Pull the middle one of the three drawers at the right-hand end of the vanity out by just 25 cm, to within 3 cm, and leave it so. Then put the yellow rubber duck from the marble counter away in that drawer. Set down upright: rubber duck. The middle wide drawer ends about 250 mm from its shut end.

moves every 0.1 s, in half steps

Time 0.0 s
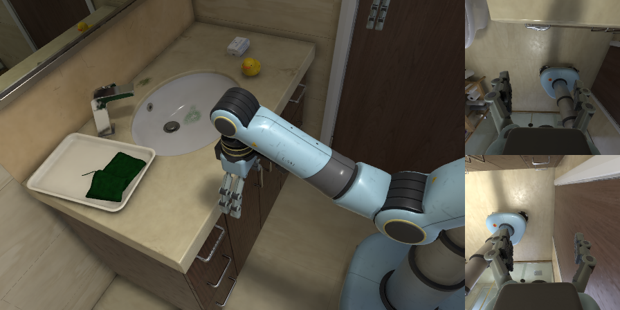C549 R604639498499600500546500589104e678596473 L494653353500600500545500589104e562621319

hold
R497502501
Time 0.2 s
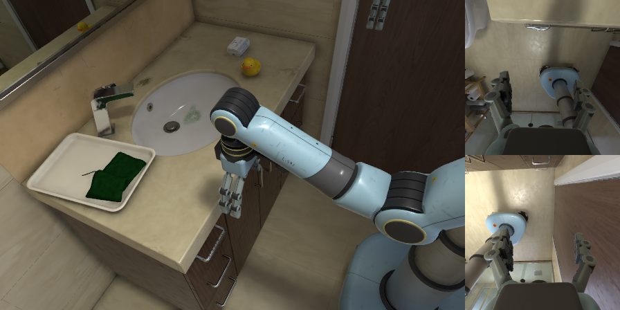C549 R604639498499600500546500589104e678596473 L494653353500600500545500589104e562621319

R489510508504496504500
R477526520510492512500
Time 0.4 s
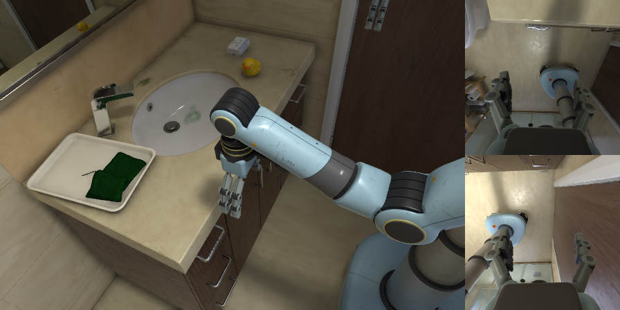C549 R602641500497600502544499590104e678597472 L494653353500600500545500589104e562621319

R463546533518484518500
R450560547527478522500
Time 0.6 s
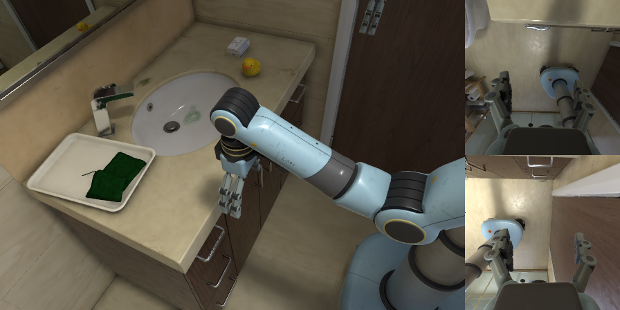C549 R600644502493600506541497591104e677600470 L494653353500600500545500589104e562621319

R443572557538470523500
R442576563548462521500
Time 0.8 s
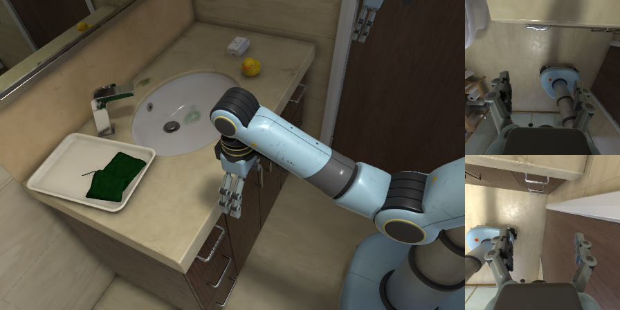C549 R592654509482596520529486595104e676605466 L494653353500600500545500589104e562621319

R443578561557454515500
R447576552564448510500
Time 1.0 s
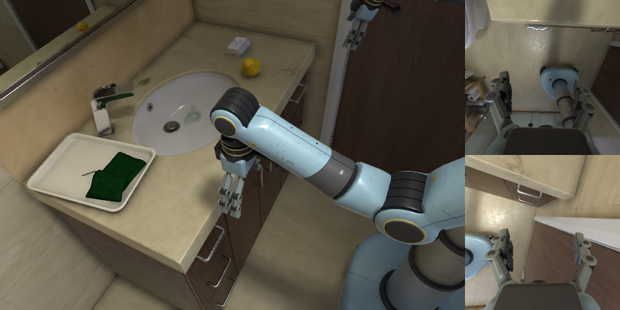C549 R587661516473590534515469594104e673611461 L494653353500600500545500589104e562621319

R450572538571442501500
R454564517572438493500
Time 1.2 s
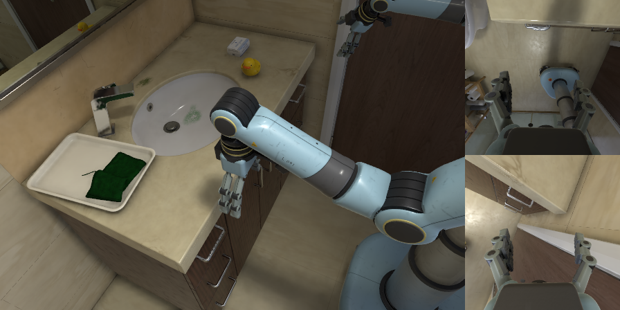C549 R583667519467583545501452588104e671617454 L494653353500600500545500589104e562621319

R453558495571438486500
R454550475566440484500
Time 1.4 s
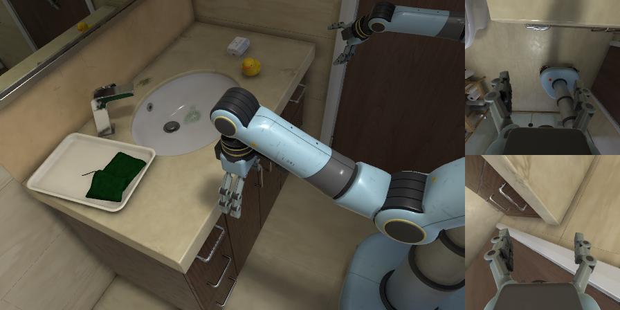C549 R577674518457569558476429567104e669622446 L494653353500600500545500589104e562621319

R458544459558444482500
R463534453550452485500
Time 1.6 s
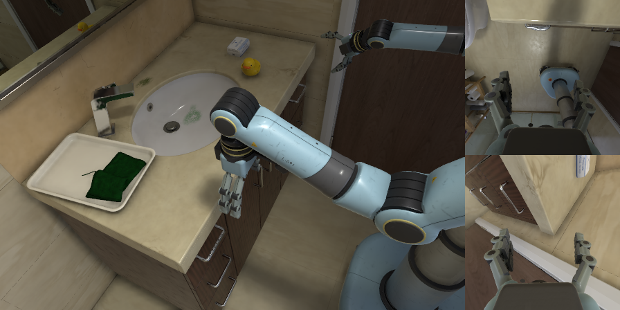C549 R574677515452563562464422551104e668625439 L494653353500600500545500589104e562621319

R468526455538462487500
R479518465525474490500
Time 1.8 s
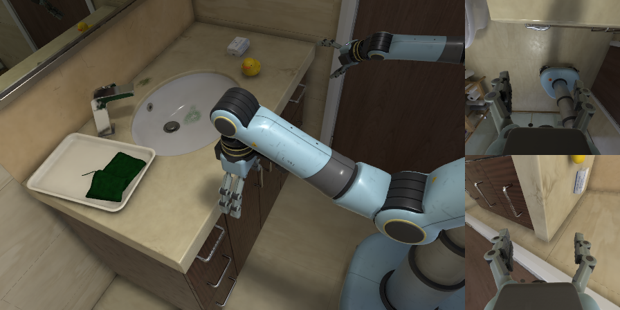C549 R570681510445555563453418531104e667628434 L494653353500600500545500589104e562621319

R489510481513486495500
R495502491505494498500
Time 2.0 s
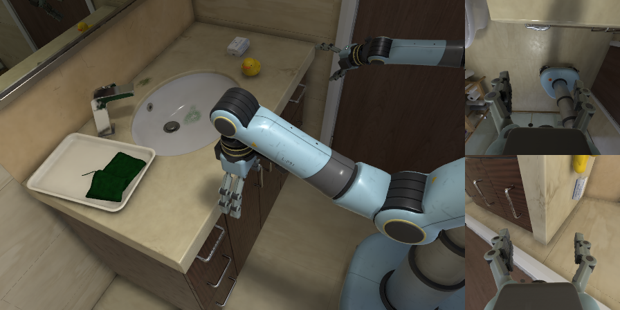C549 R569682508444554563450417526104e666628432 L494653353500600500545500589104e562621319

hold
R500498500
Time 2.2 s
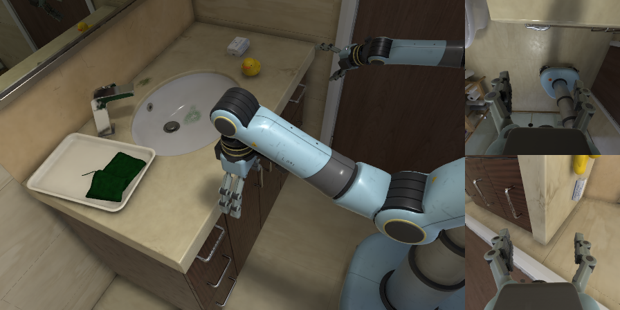C549 R569682508444554563450417526104e666628432 L494653353500600500545500589104e562621319

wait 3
R500500500
R500506500e500506500 L501504498e500506500
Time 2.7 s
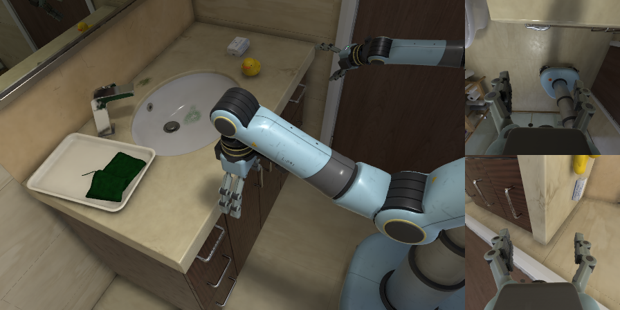C549 R569682508444554563450417526104e666628432 L494653353500600500545500589104e562621319

R500514500e500514500 L501512498e500514500
R503522499e502522501 L501522498e500524500
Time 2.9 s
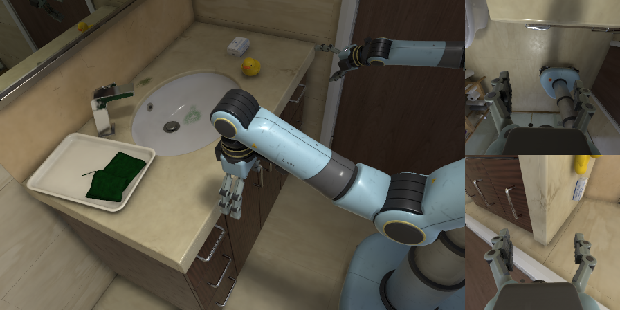C549 R569682508443554563450417526104e666630432 L494654353500600500545500589104e562622319

R502528501e502530501 L500528500e500530500
R502536501e502538501 L500536500e500538500
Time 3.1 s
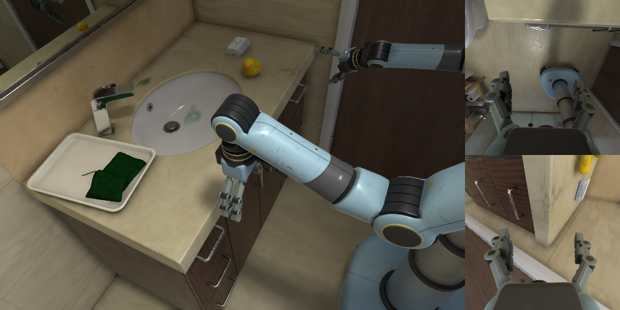C549 R569686508444554563450417526104e666632432 L494657353500600500545500589104e562625318

R500542500e500544500 L502544501e500544500
R501548498e498546499 L502550501e502548501
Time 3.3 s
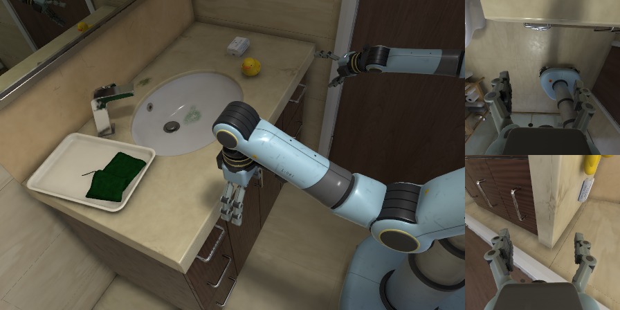C549 R569690508444554563450417526104e666637432 L494661353501600500545500589104e562629319

R501556498e496546498 L500556500e503548499
R500554500e496546498 L500552500e501546498
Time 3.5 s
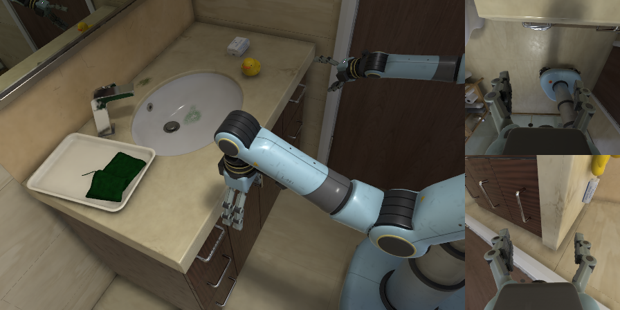C549 R569696508444554563450417526104e666641432 L495667353500600500545500589104e562634319

R500546500e500544500 L501546498e500546500
R500540500e502544501 L501542498e500546500
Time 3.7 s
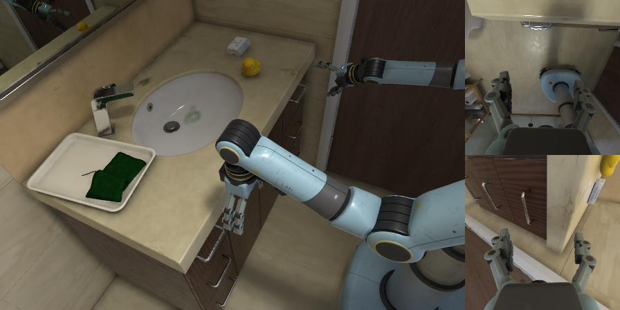C549 R569700508444554563450417526104e665646432 L494671353501600500545500589104e563639318

R501542498e502544501 L501542498e500546500
R501544498e500544500 L500544500e499546502
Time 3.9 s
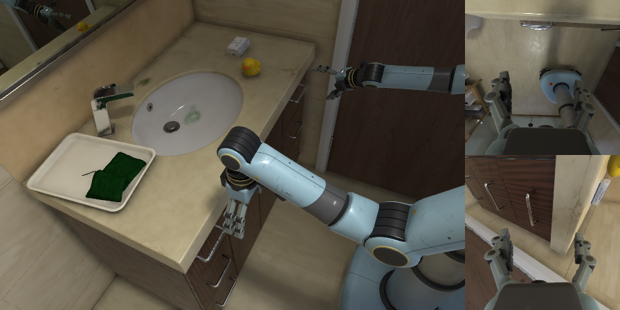C549 R569705508444554563450417526104e666650432 L495677353501600500545500589104e563644318

R500546500e500544500 L500544500e499546502
R500544500e502544501 L500544500e499546502
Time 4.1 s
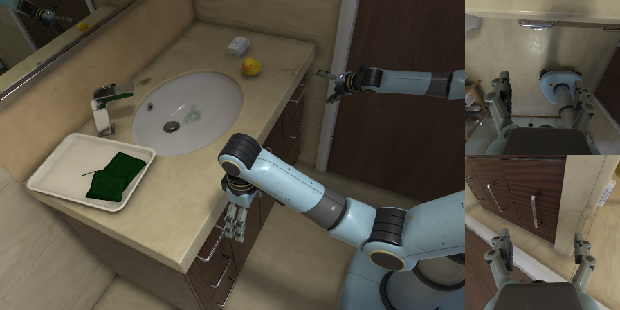C549 R569710508444554563450417526104e666655432 L495681353501600500545500589104e563648318

R500544500e502544501 L500544500e500546500
R501542498e502544501 L500542500e499546502
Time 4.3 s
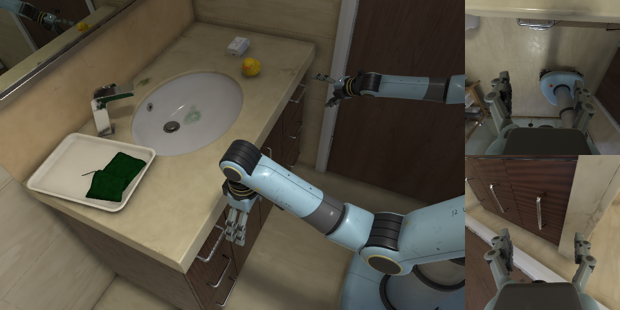C549 R569714508443554563450417526104e666659432 L495686353501600500545500589104e562653318

R503542499e502544501 L500542500e499546502
R502542501e504544502 L500542500e499546502
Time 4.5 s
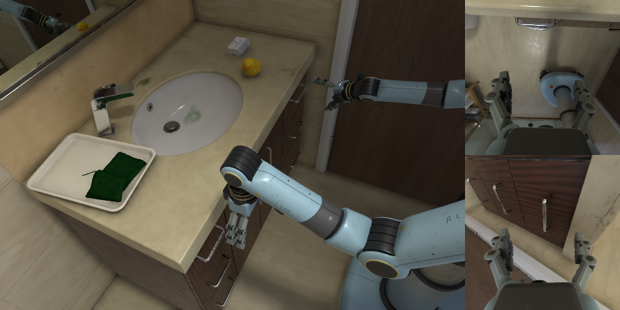C549 R569719508444554563450417526104e666664432 L494690353500600500545500589104e562658318

R502546501e501544503 L500546500e500548500
R500544500e500546500 L500546500e500548500
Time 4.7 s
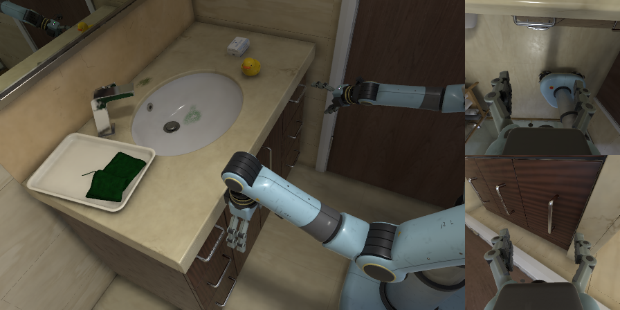C549 R569724508444554563450417526104e666668432 L494695353500600500545500589104e562662318

R501546498e500546500 L503550499e500548500
R500544500e500544500 L504552497499500497500e500548500
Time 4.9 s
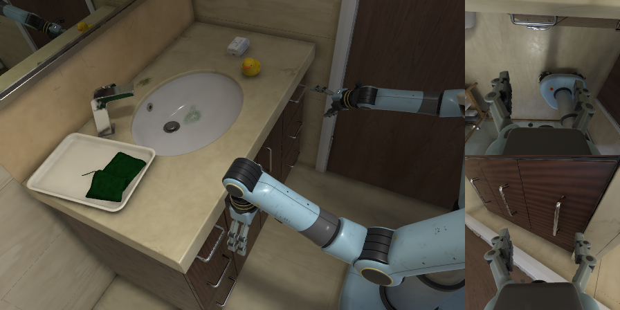C549 R569728508444554563450417526104e666673432 L495700353501600500545500589104e562667318

R500544500e501544503 L504554497e500548500
R500540500e503544504 L503550499499500497500e500548500
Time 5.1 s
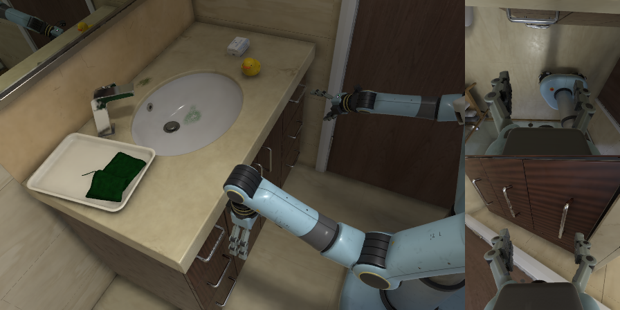C549 R569733508444554563450417526104e666677432 L495705352502600499545500589104e562672318

R501542498e502544501 L505554498499500497500e502550501
R501542498e502544501 L505554498e502548501
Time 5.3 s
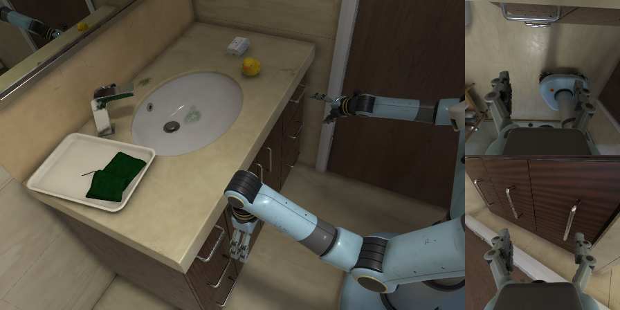C549 R569737508443554563450417526104e666682432 L495711352502600499545500589104e562677318

R500546500e499544502 L504558497499500497500e503548499
R500544500e499544502 L504558497497500496500e502548501
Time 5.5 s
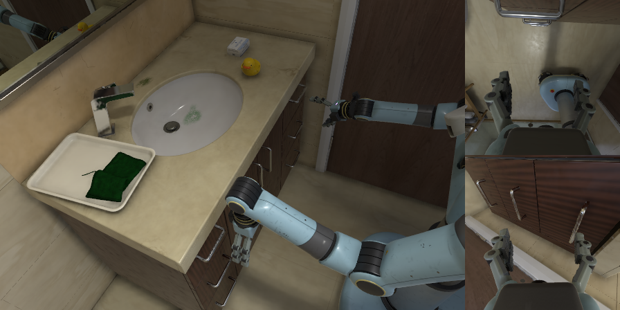C549 R569740508444554563450417526104e666686432 L496715352503600499545500589104e563682318

R500542500e501544503 L506556496e500548500
R500540500e503544504 L506554496499500497500e502550501
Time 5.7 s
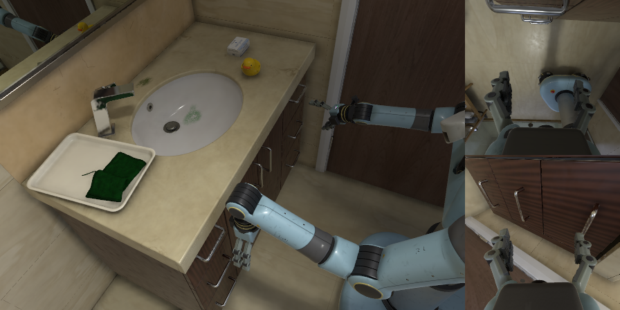C549 R569746508444554563450417526104e666691433 L496723352505600497545500589104e563687318

R500544500e501544503 L506558496499500497500e503550499
R501546498e501544503 L506562496497500496500e503550499
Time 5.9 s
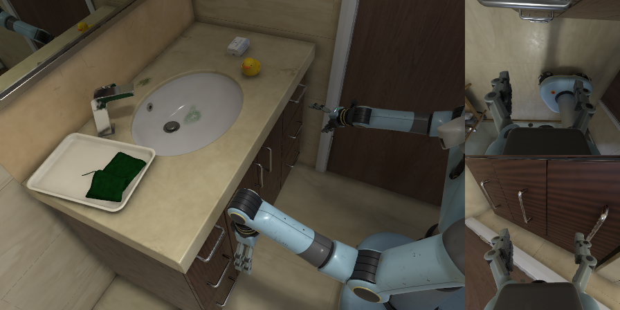C549 R569751508444554563450417526104e667695433 L497728352506600497545500589104e563692318

R500544500e501544503 L506562496497500496500e502550501
R500542500e503544504 L506558496497500496500e500550500
